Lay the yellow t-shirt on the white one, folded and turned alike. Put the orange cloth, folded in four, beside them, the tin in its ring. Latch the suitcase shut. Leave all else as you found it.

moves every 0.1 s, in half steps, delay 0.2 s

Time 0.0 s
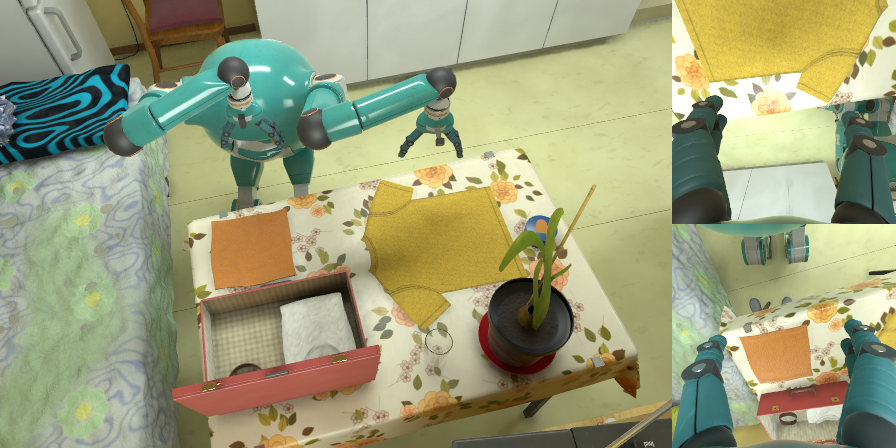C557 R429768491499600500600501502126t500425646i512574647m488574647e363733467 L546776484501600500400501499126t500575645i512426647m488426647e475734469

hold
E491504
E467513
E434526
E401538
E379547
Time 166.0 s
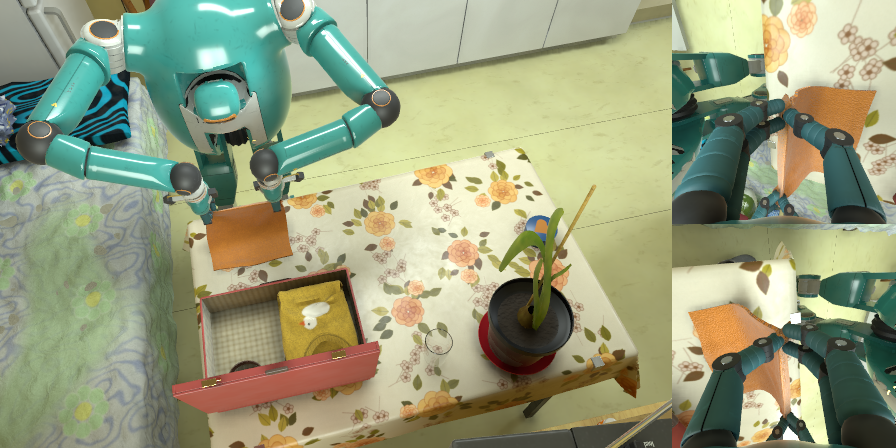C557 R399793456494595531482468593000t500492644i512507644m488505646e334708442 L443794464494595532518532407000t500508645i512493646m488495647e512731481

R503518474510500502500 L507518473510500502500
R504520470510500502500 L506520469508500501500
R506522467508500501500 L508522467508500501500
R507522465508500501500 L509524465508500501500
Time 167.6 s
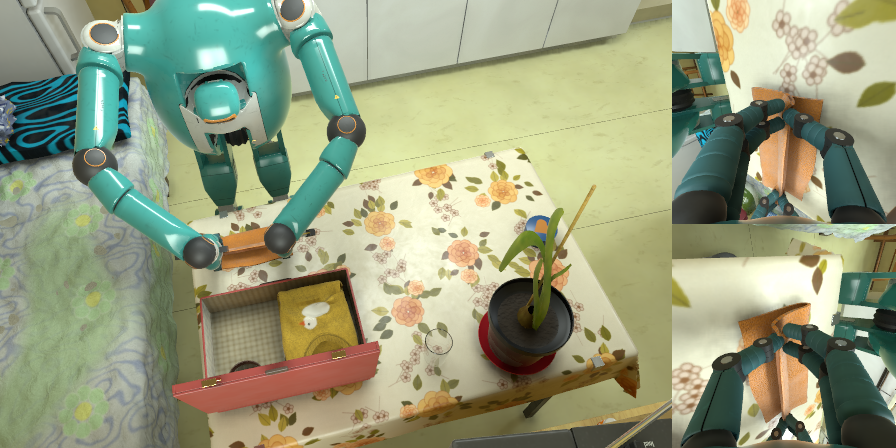C557 R403812435491585552483447583000t500492644i512507645m488505646e354730443 L447813443490585552516553417000t500508645i512493646m488495647e492742473

hold
hold
R498502498496500499500t500524485i500485492m500481489 L502502498496500499500t500475484i500520489m500520488
R501502496492500499500t500510494i500496497m500494495 L503502496492500499500t500489493i500507495m500507495
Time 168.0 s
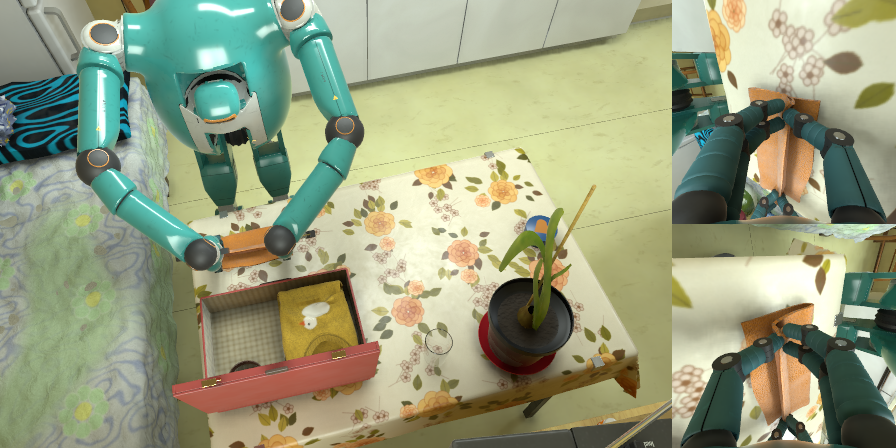C557 R403813435490585552484447583000t500492644i512507645m488505646e354731443 L447814443490585552516553417000t500508645i512493646m488495647e491742473

R501502494490500498500t500493500i500508501m500509500 L503502496490500498500t500507499i500493499m500491499
R499502494490500498500t500487501i500512502m500514501 L501504496490500498500t500513500i500488500m500486500
R501504494490500498500t500486502i500513503m500515502 L501504496490500498500t500515502i500487502m500485501
R503502494490500498500i500509502m500510501 L499504496490500498500i500491501m500490501
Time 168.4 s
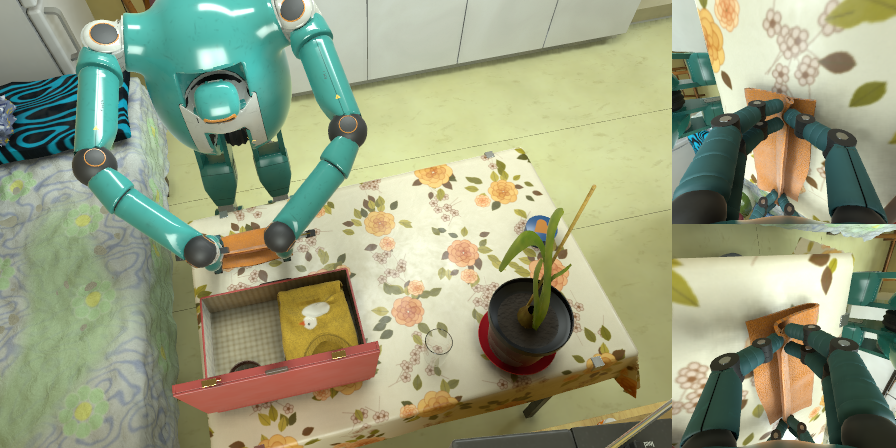C557 R403814434491588547483452586008t500487644i512513645m488512646e352729442 L447814442491588547516547413007t500513644i512488645m488488646e494741473

R503502494490502498500t500497501i500503501m500503500 L501504496492500499500t500503501i500496501m500496501
R503504496490500498500 L501502496490500498500m500500501
R501502496482500497500t500501500i500499500 L501500494482500497500i500501500m500501500e524486504
R501498496472500495500 L501498496474500495500i500501500
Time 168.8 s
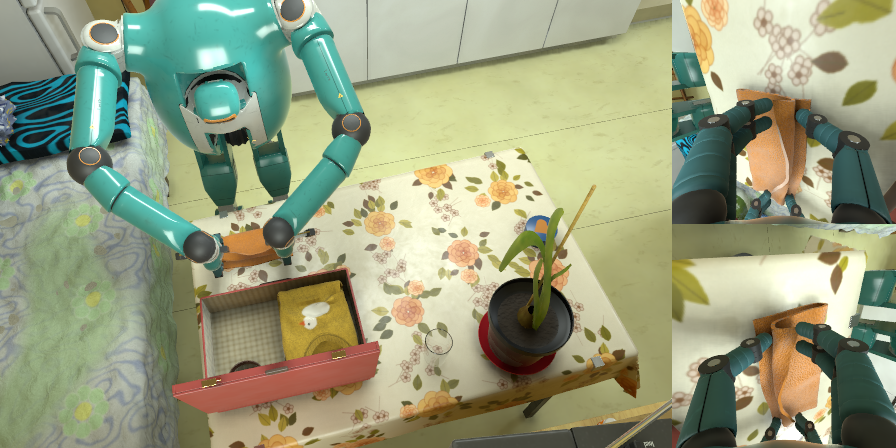C557 R404814432492591540483459590025t500478646i512521647m488521647e350728442 L447815441492591540517541410025t500522646i512479647m488479647e496741474

R501496494471500494500 L501496496471500494500
R503496496471500494500e482462497 L500498498471500494500
R501498496471500494500 L501498496471500494500
R501496494472500495500 L501496496472500495500
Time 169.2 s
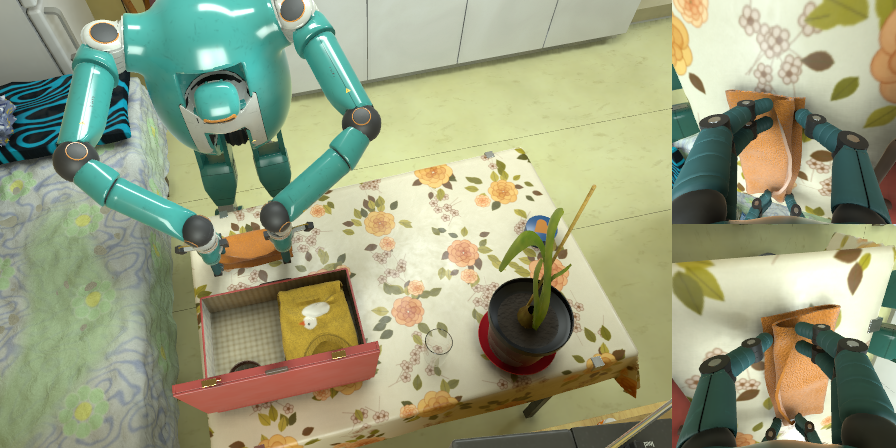C557 R404814431496598520482480596024t500479646i512520647m488520647e345721441 L448815439497598520518520404024t500521646i512480647m488480647e503738477

R501498492480500496500 L500498492480500496500
R504498489486500497500 L501498486486500497500
R503500484490500498500 L503498484490500498500
R503498484492500499500 L505498487492500499500
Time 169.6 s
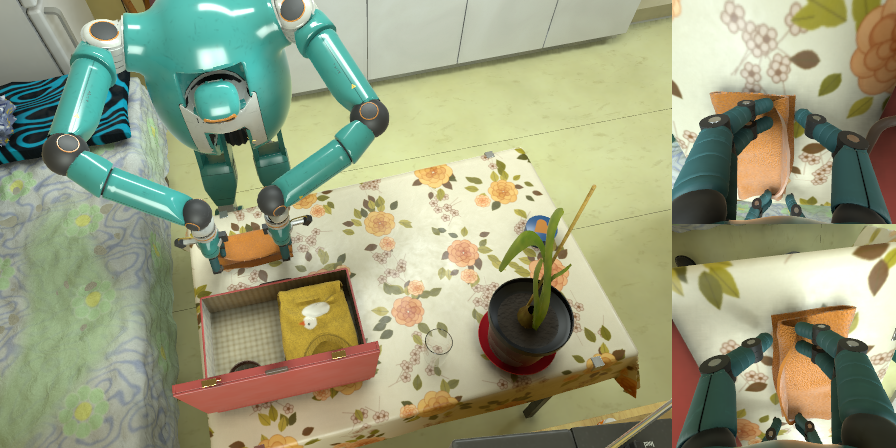C557 R405814429499600503481497598024t500479646i512520647m488520647e343716441 L448814436500600503519503402024t500521646i512480647m488480647e506737478

R503498484492500499500 L503500486492500499500
R503498484490500498500 L503500484490500498500
R503500484490500498500 L503498484490500498500
R503496484492500499500 L503496486492500499500
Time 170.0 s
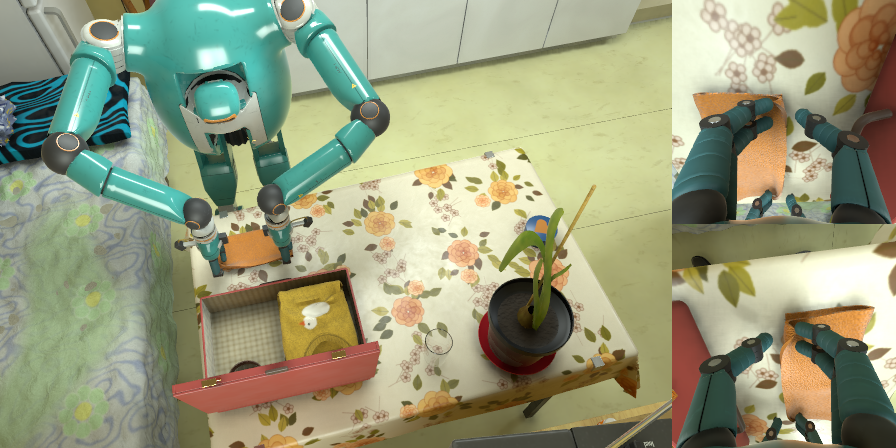C557 R405813425501600496481504598024t500479646i512520647m488520647e344715441 L449814433501600496519496402024t500521646i512480647m488480647e507736478

R502484488500500500500 L502484490500500500500
R501470492506500501500 L501468492506500501500
R501462492508500501500 L501460492508500501500
R501464494508500501500 L501466494508500501500
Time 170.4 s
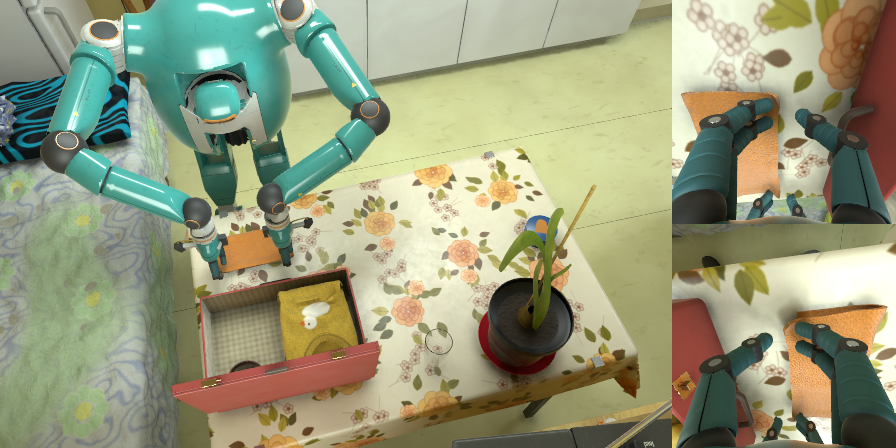C557 R406810423501600496481504598024t500479646i512520647m488520647e343713441 L449811431501600496519496402024t500521646i512480647m488480647e507734478

R500478498 L501480496506500501500
R500494500502500500500
L500500500
hold
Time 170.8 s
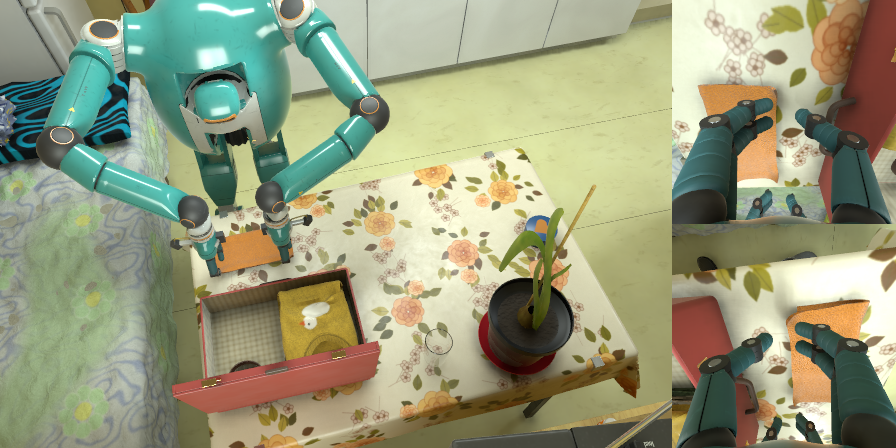C557 R406805422500600500481500598024t500479646i512520647m488520647e343711441 L449806430500600500519500402024t500521646i512480647m488480647e506732477

R502498500500498500500t500498500i500503500m500502500 L502498500
R509494506500488500500 L513490507
R516492513500476500500 L524482513
R521490518500472500500 L532478516
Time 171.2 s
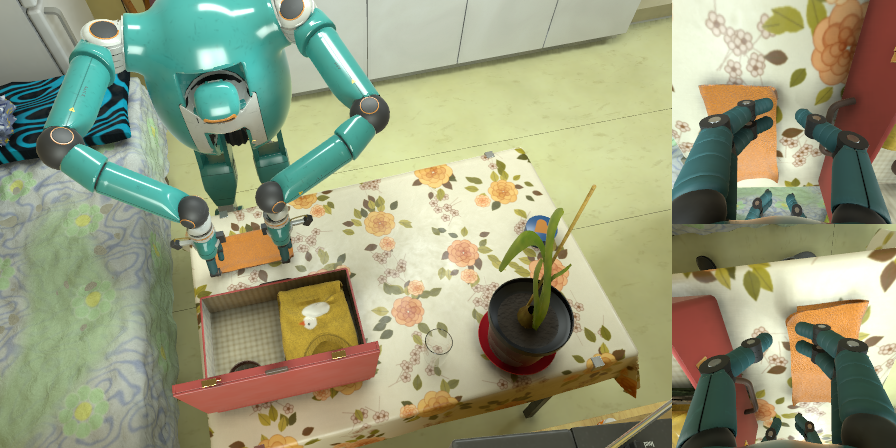C557 R406804422500600500477500597027t500477646i512522647m488521647e343711441 L450805431500600500518500402024t500521646i512480647m488480647e508731477

R525490519502472502500 L534480516
R527490519502470502500 L534480516
R529492520500470500500 L535480519
R531494520500472500500 L537480519
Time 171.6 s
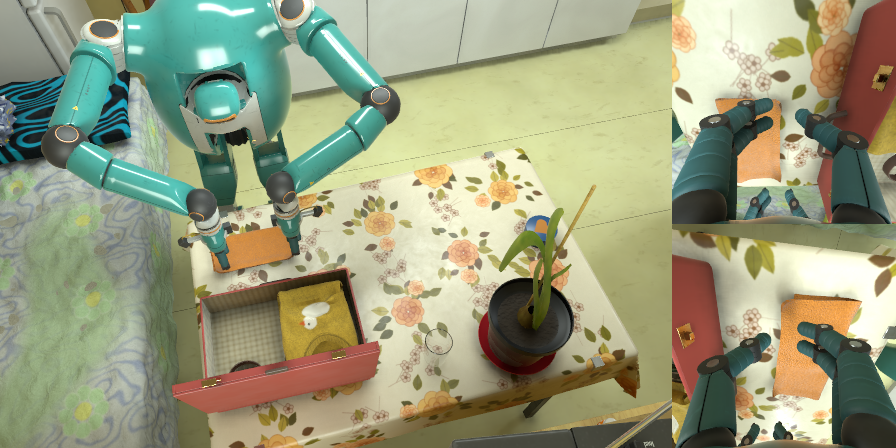C557 R412802426499600500456499590029t500477646i512523647m488522647e347710441 L458800434500600500519500402024t500521646i512480647m488480647e514728481

R531494520500472500500 L537482519
R533496520500470500500 L539482520e532478526
R535496521502470502500 L539482522e531476528
R535496521502472502500 L539484522
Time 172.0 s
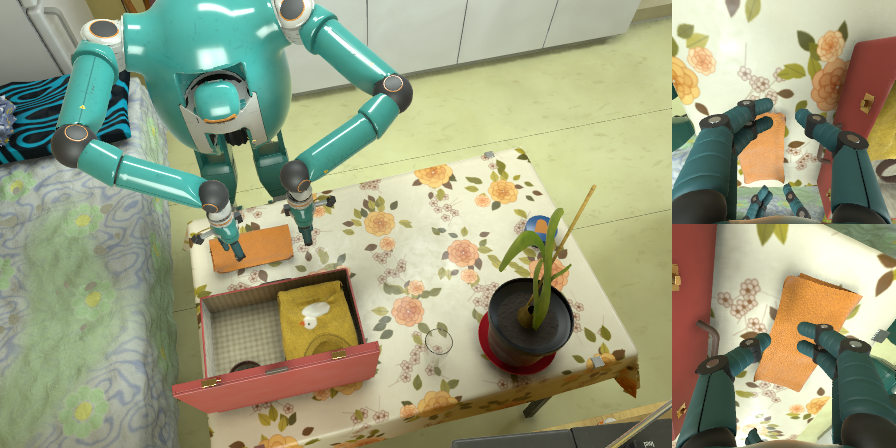C557 R419801431499600500437500578029t500477646i512523647m488522647e353710441 L466796438500600500519500402024t500521646i512480647m488480647e522724487

R535498521500472500500 L539484522
R534502523500472500500 L539486522
R535502521500472500500 L539486522
R535502519500472500500 L541488522
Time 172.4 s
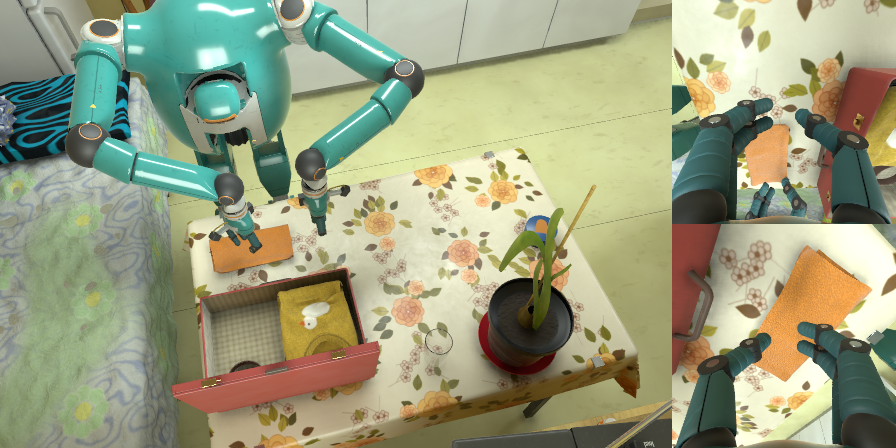C557 R426801435498600500422498562029t500477646i512523647m488522647e360711442 L475792443500600500519500402024t500521646i512480647m488480647e528720494

R533502518500472500500 L539488522
R531504520500470500500 L537488521
R531506518500470502500 L537490521
R532508516500472502500 L537490521
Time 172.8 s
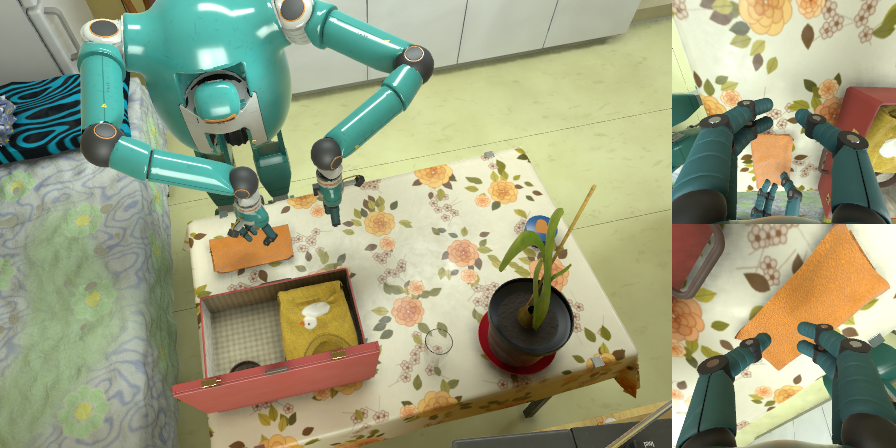C557 R434801440498600500410498543029t500477646i512523647m488522647e367713443 L484789448500600500519500402024t500521646i512480647m488480647e534717502

R530510516502472500500 L535492521
R526510515502470500500 L533492520
R524512515500472500500 L531492520
R522514512500472500500 L531494518
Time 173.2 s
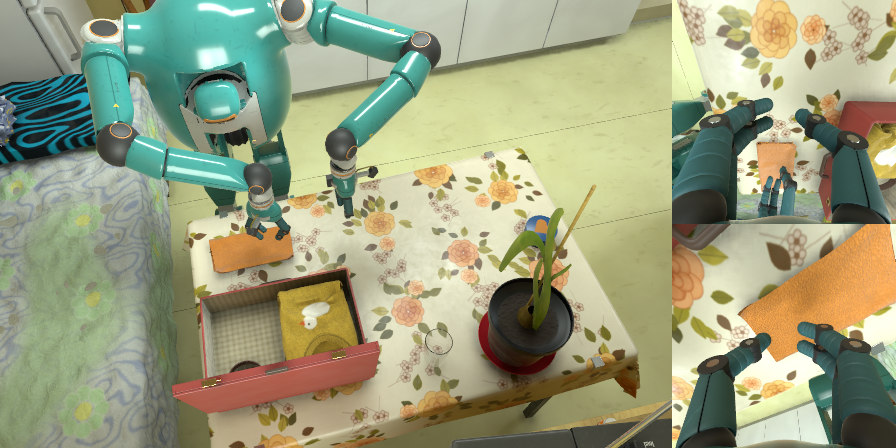C557 R440803443497600500402497522029t500477646i512523647m488522647e374715445 L491788452500600500518500402024t500521646i512480647m488480647e538714509

R519516510500472500500 L529496518
R515516509500470500500 L525496517
R513516507500470500500 L523496517
R509518506500472500500 L519498516
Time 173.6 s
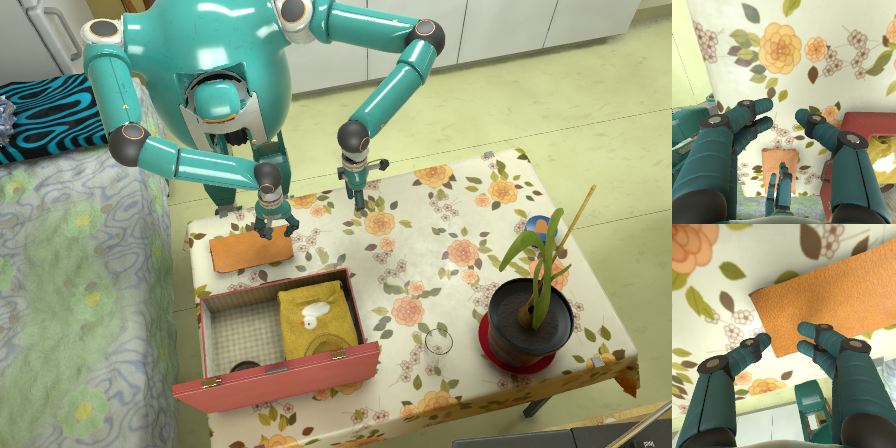C557 R444807445497600500400497500029t500477646i512523647m488522647e378718447 L498786456500600500518500402024t500521646i512480647m488480647e541711516

R505520505500474502500 L516500513
R504514503500484500500 L511500508
hold
hold
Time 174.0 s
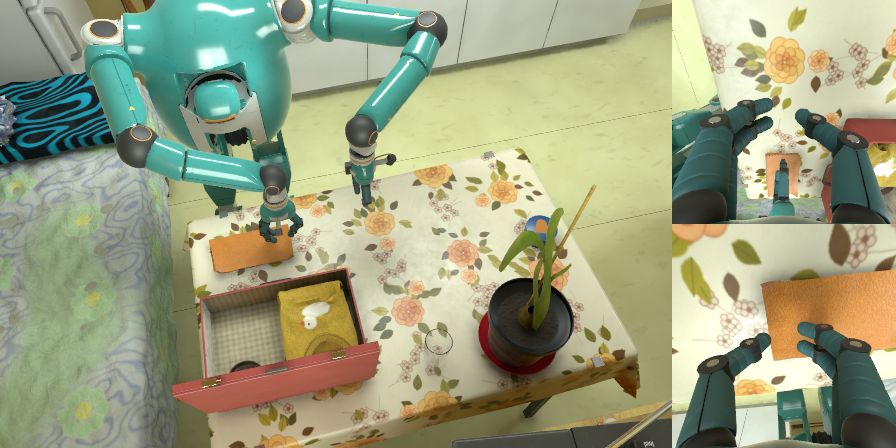C557 R446810447497600500402497481029t500477646i512523647m488522647e380721448 L501786459500600500519500402024t500521646i512480647m488480647e542709520

hold
R496506499
R494516497
R493520497
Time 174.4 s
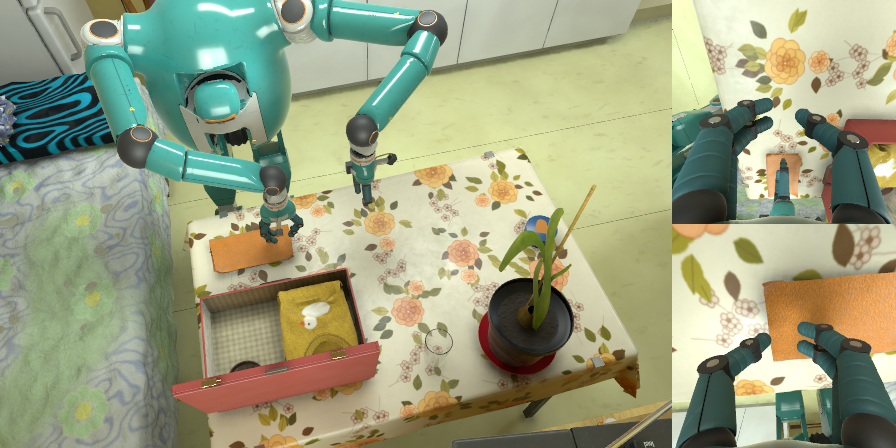C557 R446811446497600500402497481029t500477646i512523647m488522647e380721448 L501786459500600500519500402024t500521646i512480647m488480647e542709520

R493518497
R494512497
R498508498
R500506500
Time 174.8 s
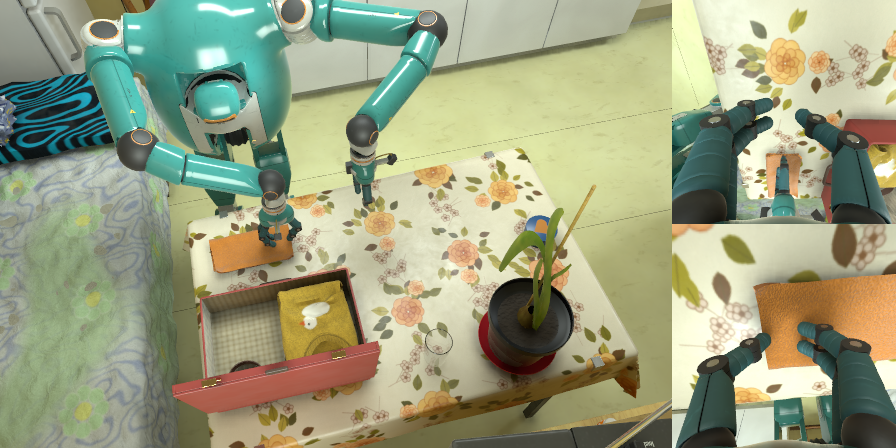C557 R444815446497600500402497481029t500477646i512523647m488522647e379723448 L501786459500600500519500402024t500521646i512480647m488480647e542709520

R502508502
R502508500
R500506500
Ri500500499
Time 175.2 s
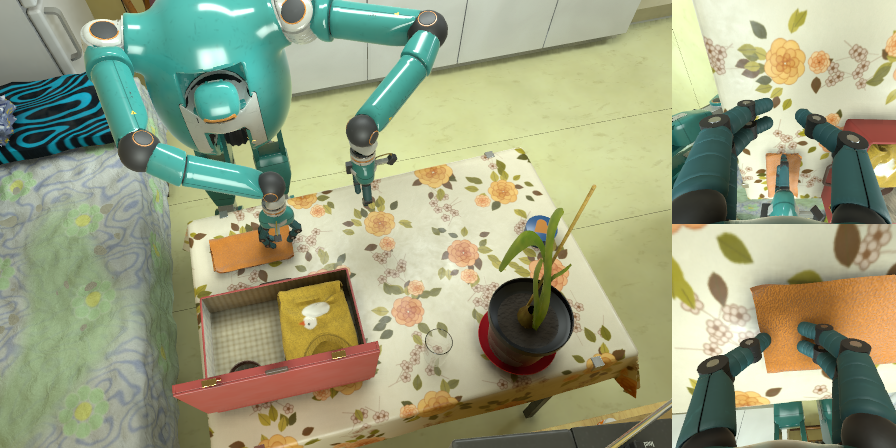C557 R444816446497600500402497482029t500477646i512523647m488522647e380725448 L501786459500600500519500402024t500521646i512480647m488480647e542709520

Rt500499500
R500502500
Ri500499500
R500502500m500501500
R500504500
R500506500
hold
Rt500499500
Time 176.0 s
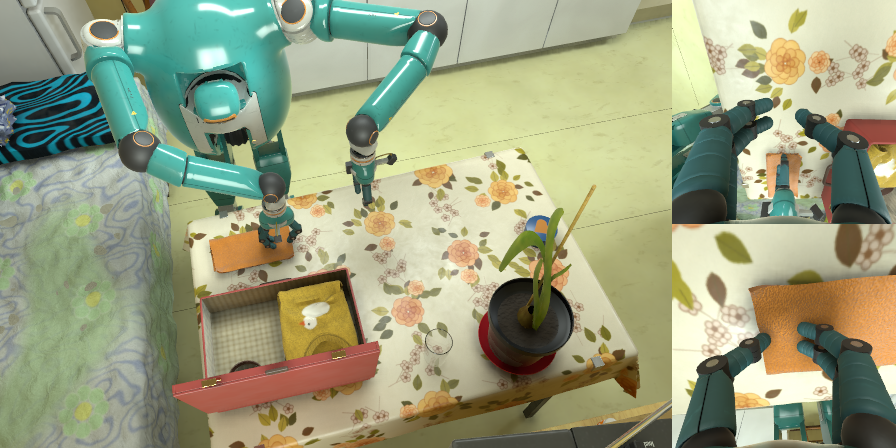C557 R444817446497600500402497482028t500477645i512522646m488522646e380725448 L501786459500600500519500402024t500521646i512480647m488480647e542709520

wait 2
R498504500t500504500i500495500m500496500
R496504499
R494504499t500504500m500496500
R494504499t500504500i500495500m500496500
R494504499t500504500i500495500m500496500
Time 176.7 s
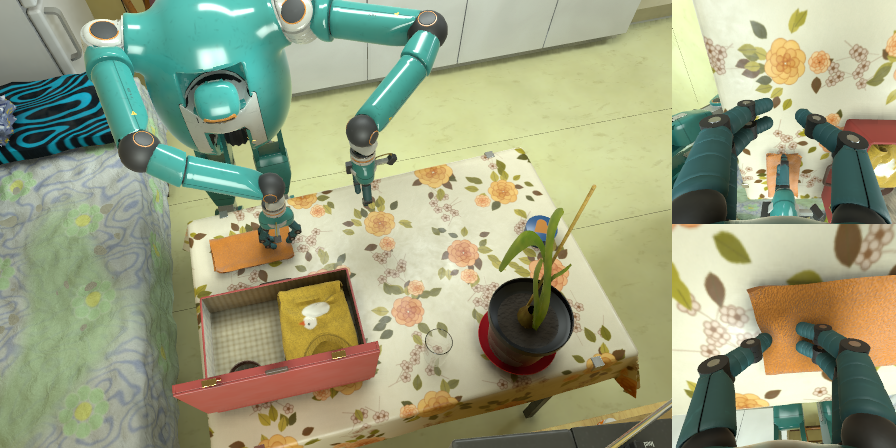C557 R444817446497600500402497482023t500480645i512519646m488519646e379725448 L501786459500600500519500402024t500521646i512480647m488480647e542709520

R494504499t500504500
R494504499t500504500i500495500m500496500
R494504499t500504500i500495500
R494504499t500504500m500497501
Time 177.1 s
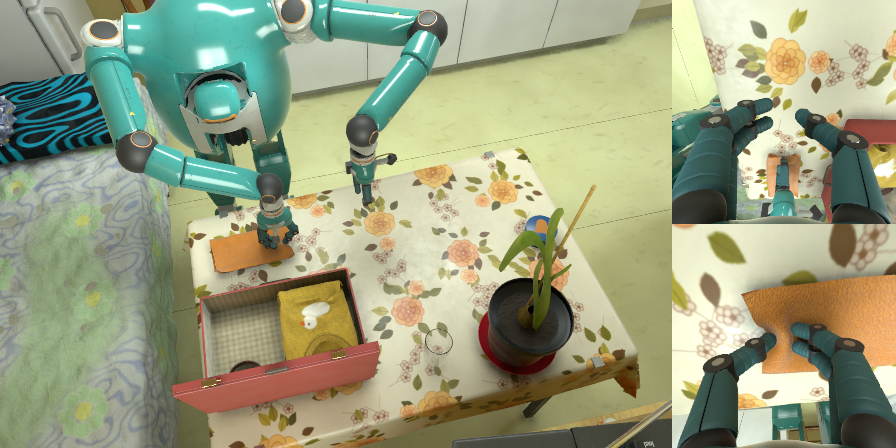C557 R443817445497600500402497482014t500484645i512515646m488515646e378724447 L501786459500600500519500402024t500521646i512480647m488480647e542709520

R494504499t500504500i500495500m500497501
Rt500505500i500495500m500496501
Rt500505500i500495500m500496500
Rt500501500i500494500m500495500
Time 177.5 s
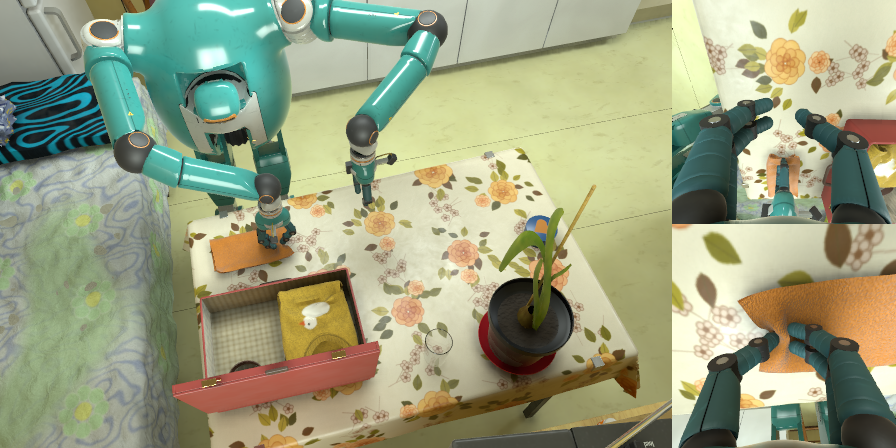C557 R442817445497600500402497482008t500486646i512511647m488512647e377724447 L501786459500600500519500402024t500521646i512480647m488480647e542709520

Rt500501499i500493500m500494500
Ri500498499
Rt500504499i500497499m500498499
R500506500t500515494i500489495m500490495
R498496498501498496500t500526487i500480491m500482491
R494486497502498490500t500532480i500474486m500476487
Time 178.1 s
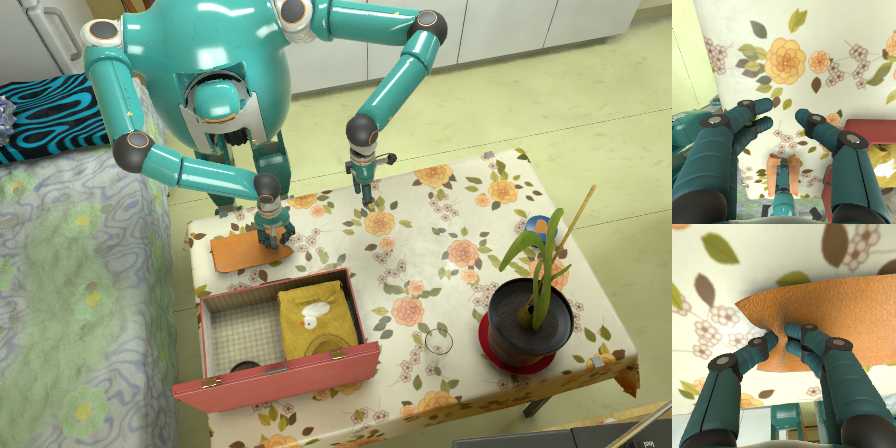C557 R441816445497600500402497482007t500485647i512509647m488510647e377724447 L501786459500600500519500402024t500521646i512480647m488480647e542709520

R493480497503500486500t500529482i500476487
R490476498503500486500
R488476498503500486500e460480486
R487478495503500486500e459480488
